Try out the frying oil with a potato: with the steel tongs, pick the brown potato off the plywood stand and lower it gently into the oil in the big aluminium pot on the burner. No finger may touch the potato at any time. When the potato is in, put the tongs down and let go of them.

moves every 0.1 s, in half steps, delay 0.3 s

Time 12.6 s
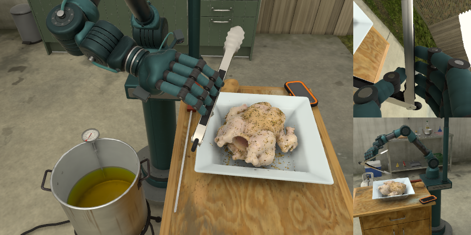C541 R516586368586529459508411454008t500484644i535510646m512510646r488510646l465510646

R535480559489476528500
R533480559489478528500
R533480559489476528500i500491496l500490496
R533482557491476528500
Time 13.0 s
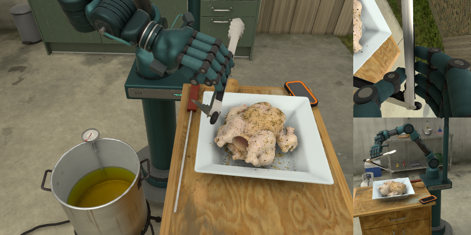C541 R522583379586542470530412463008t500484644i535510646m512510646r488510646l465510646

R533482557491476528500
R533480559489478528500
R535486561489478528500
R535492561491476528500
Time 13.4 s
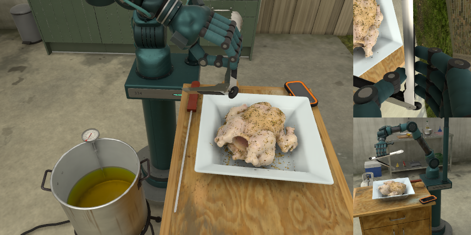C541 R530579393579559482555420478008t500484644i535510646m512510646r488510646l465510646

R537508563491476528500
R540524567489478526500
R542542575489478526500
R542558577491480526500
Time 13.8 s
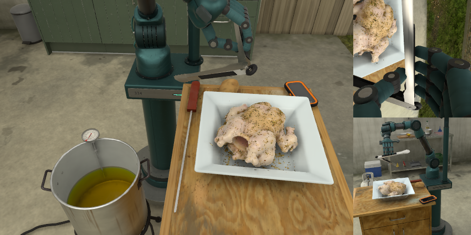C541 R537577406568573489573432495008t500484644i535510646m512510646r488510646l465510646

R542564579491480526500
R542562579489480526500
R542564579489478528500
R544564579491478528500
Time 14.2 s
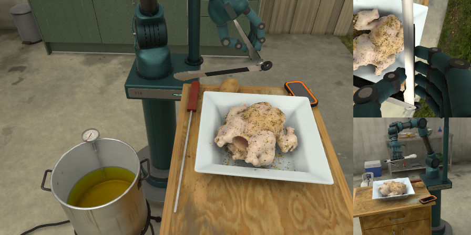C541 R546587421554584493584446512008t500484644i535510646m512510646r488510646l465510646

R544564577491480526500
R544564579489480526500
R544566579489480526500
R544566579489480526500
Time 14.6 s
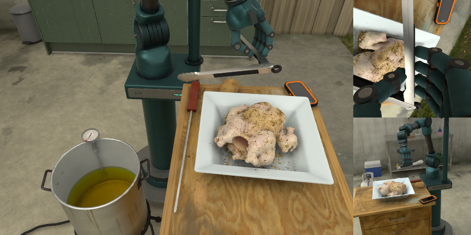C541 R554599436540591495589462527008t500484644i535510646m512510646r488510646l465510646

R542564577489480526500
R542562579489478526500
R538556569491482522500
R533550559494484518500
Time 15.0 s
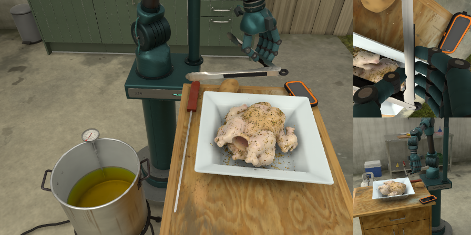C541 R564616455521597492588484544008t500484644i535510646m512510646r488510646l465510646

R523534541496488514500
R515522526496492510500
R508510514
R504504506500500502500
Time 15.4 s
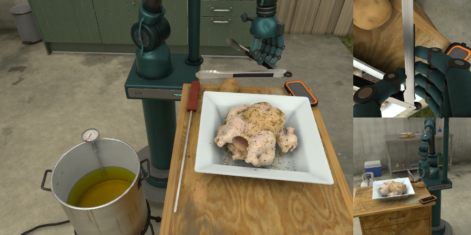C541 R571626467509599489584499555008t500484644i535510646m512510646r488510646l465510646

R500500500
hold
hold
hold
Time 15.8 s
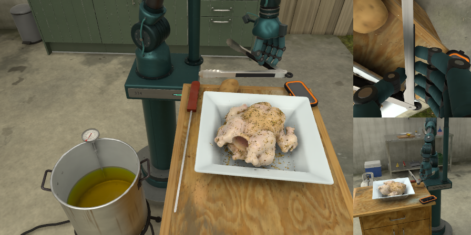C541 R573630471505599488582503558008t500484644i535510646m512510646r488510646l465510646

R510526504500498504500
R520550506502496506500
R518560506
R508556504
R502554502
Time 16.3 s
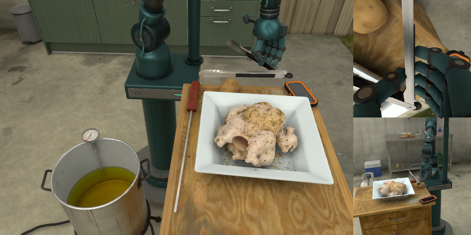C541 R573630471505599488582503558008t500484644i535510646m512510646r488510646l465510646

R500552500
R500552500500500502500
R500546500
R500536500
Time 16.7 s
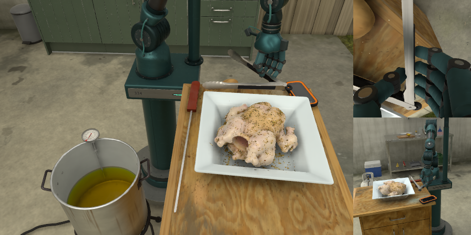C541 R576644472502599489581505559008t500484644i535510646m512510646r488510646l465510646

R500526500
R500522500
R500522500t500518492i500493498m500493497r500492497l500492497
Rt500506498i500498499m500498499r500497499l500497499
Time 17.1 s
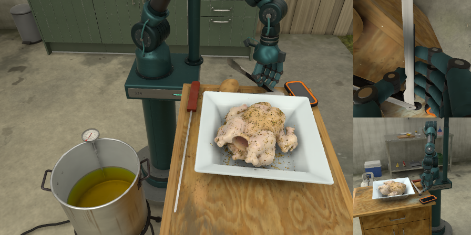C541 R576654472501599489581505559008t500484644i535510646m512510646r488510646l465510646

R500504500t500499500i500501500m500501500r500501500l500501500
hold
Rm500501500r500501500l500501500
Rt500500499i500501500r500501500l500501500
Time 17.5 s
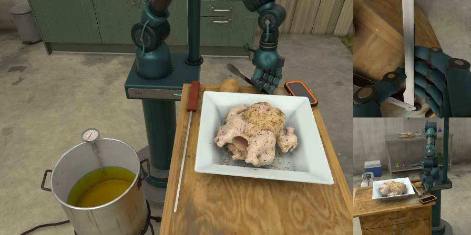C541 R576658472501599489581505559009t500483644i535511647m512511646r488510646l465510646

Rt500498500i500503500m500503500r500503500l500503500
Rt500493500i500509500m500508500r500508500l500509500
Rt500490500i500510500m500510500r500510500l500510500
Rt500493500l500508500
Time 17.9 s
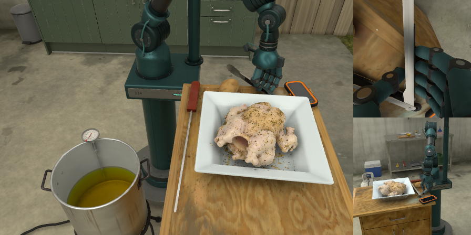C541 R576658472501599489581505559012t500481644i535512647m512512647r488512647l465512646

Rt500497500
Rt500501500r500502500
R500498500t500499500i500502500m500502500r500502500l500502500
R500492500t500498500i500503500m500504500r500504500l500504500
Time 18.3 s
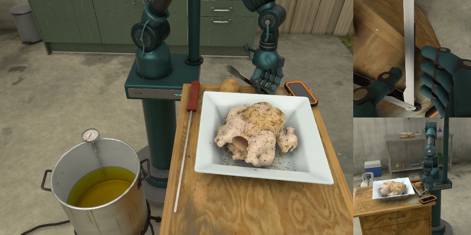C541 R576658472501599489581505559028t500475644i535521647m512521647r488521647l465521646

R500480500t500499500i500501500m500502500r500502500l500502500
R500466500t500496500i500504500m500504500r500504500l500504500
R498456500502498500500t500499500i500501500m500501500r500501500l500501500
R492462500504486500500t500496500i500504500m500504500r500504500l500504500
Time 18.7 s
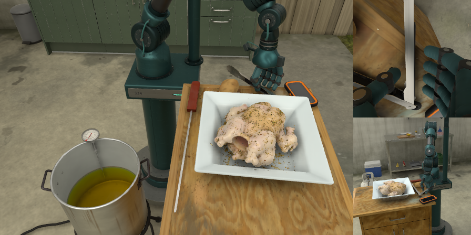C541 R576657472501599489581505559033t500473645i535525647m512525647r488525647l465525646

R486476500506474502500t500499500i500501500m500501500r500501500l500501500
R482486502508468506500t500495500i500504500m500504500r500504500l500504500
R482488502508468506500t500499500i500501500m500501500r500501500l500501500
R480486502508468504500t500496500i500504500m500504500r500504500l500504500
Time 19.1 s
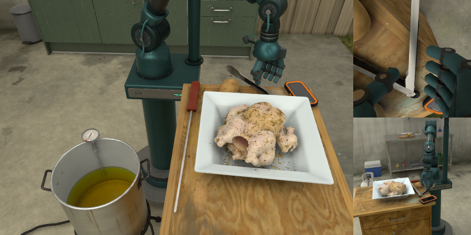C541 R575649472502600491576504565038t500471645i535527647m512528647r488528647l465528647

R480486500508468504500t500499500i500501500m500501500r500501500l500501500
R482486500510468506500t500495500i500504500m500504500r500504500l500504500
R484486500508470506500t500493500i500506500m500506500r500506500l500506500
R490492500506482502500t500490500i500509500m500509500r500509500l500509500
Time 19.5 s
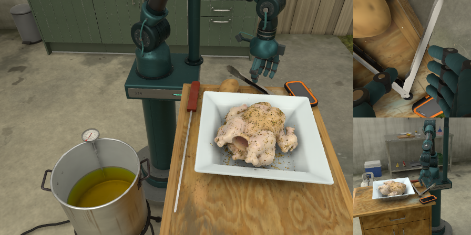C541 R571646473500600497559503581043t500469645i535530647m512530647r488530647l465530647

R496498500502494500500t500489500i500510500m500510500r500510500l500510500
hold
hold
hold
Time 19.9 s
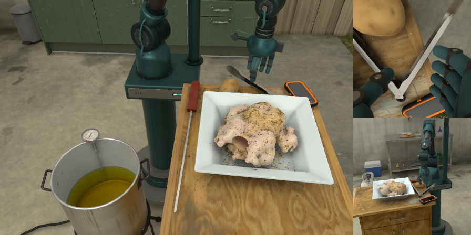C541 R568644473498600502544500590057t500462645i535537647m512537647r488537647l465537647

Rt500497500m500501500r500501500l500501500
Rt500489500i500510500m500510500r500510500l500510500
Rt500469497i500530497m500525498r500525498l500525498
Rt500453488i500542492m500540493r500540493l500540493
Rt500452481i500540488m500546484r500546484l500547484
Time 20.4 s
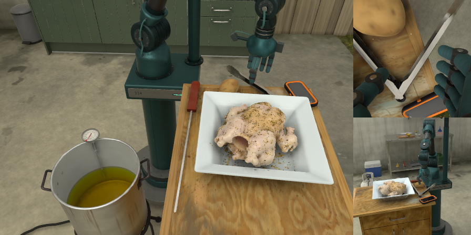C541 R568644473497600501544500590070t500455645i535543647m512543647r488543647l465543647

Rt500464481i500528486l500534484
Ri500519487m500519488r500519488l500519487
Rt500488491r500509494l500508494
Rm500504496
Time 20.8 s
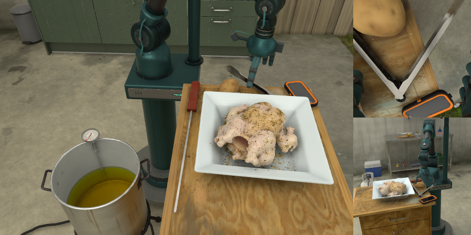C541 R568644473497600501544500590126t500413636i535588639m512589638r488589638l465590637

Rm500502498
Rt500500499i500498502m500498501r500498501l500498502
R500504500t500501500i500499500m500499500r500499500l500499500
R500510500500500502500t500504503i500498501m500498501r500498500l500498501
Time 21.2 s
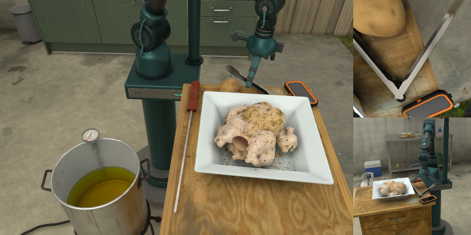C541 R568644473497600501544500590126t500398626i535601630m512600630r488603629l465603628

R500514500t500502502i500498501m500498501r500498501l500497501
R500514500t500503504i500495503m500495503r500495504l500494504
R498514496t500503503i500494503r500494503l500494503
R496516490t500504504i500494503m500495503l500494503
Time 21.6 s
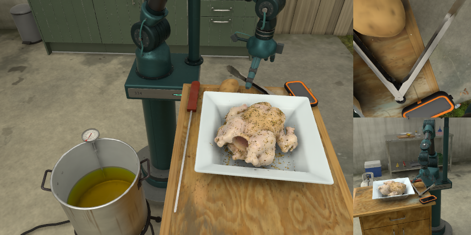C541 R568645473497600501544500590126t500399626i535598631m512597632r488601630l465601630

R494524488t500506505i500495503m500495503r500496502l500495503
R492532486t500505504i500495504m500496503r500495503l500494504
R492534486t500506505m500495504r500495504l500495504
R492530486t500506504i500496503m500495503r500495503l500496503
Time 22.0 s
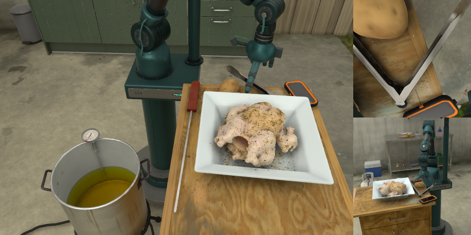C541 R568649471497600501544500590126t500403630i535592635m512592635r488593634l465592634

R494524490t500506504i500496503m500496503r500495504l500496503
R496520494498500502500t500506504i500495503m500496503r500495504l500495503
R500514498t500504503i500495503m500496503r500496503l500496503
R500510500498500500500t500504503i500495503m500495503r500494504l500496503
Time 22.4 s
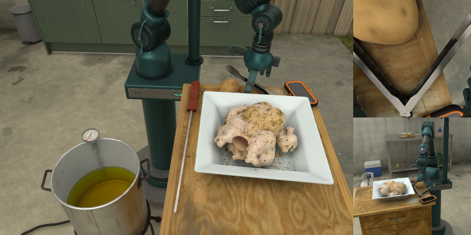C541 R566655469497600501544500590126t500408634i535587638m512587639r488589637l465587638

Ri500496503m500495503r500494504l500496503
R500500500500498500500t500505503i500497502m500495503r500494503l500495503
R500498500500494500500t500504503i500496503m500495503r500495503l500495503
R498498502500492500500t500505504i500499500m500495503r500495503l500495503
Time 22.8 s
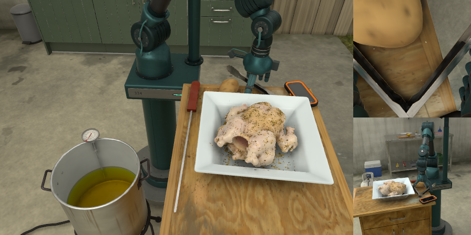C541 R566658468496600500544502590126t500413638i535581642m512581642r488582642l465582642

R496500504500488500500m500496502r500496502l500495502
R494500504500484500500t500506503i500496502r500498501l500498501
R494498502502482500500t500515506i500491504m500495502r500495502l500495502
R494498502502482500500t500523508i500486506m500491503r500491503l500492503
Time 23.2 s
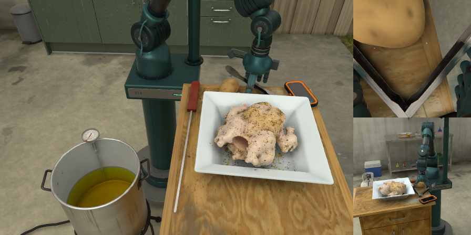C541 R566658468496600500540502592126t500416640i535579644m512576646r488576646l465576645

R494498504500482498500t500523508i500486505m500491503r500491503l500491503
R494500504500480498500t500522506i500485505m500490502r500490502l500490503
R494502504502482500500t500519505i500484503m500490501r500490501l500490501
R494502504502486500500t500515503i500486502
